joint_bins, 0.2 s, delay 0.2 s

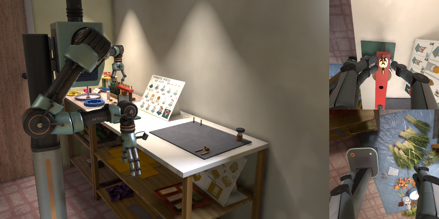R joints -45 6 140 1 -96 94, 185 -260 897, 0 -6 -100, 1 -100 6, 126, tips 0 -75 146, 12 74 147, -12 74 147. L joints 52 57 30 31 -96 144, 435 745 1063, 0 0 -100, 98 18 0, 28, tips 0 24 146, 12 -22 147, -12 -20 147. Torso joints 829. Base. Camera -128 -1260 1426, 41 87 -27, 91 -42 1

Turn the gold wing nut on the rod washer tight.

128 128 128 128 128 128 255 128 128 128 128 128 128 128 128 128 128 128 128 128 128 128 92 128 128 128 128 128 128 128 128 128 128 128 128 128
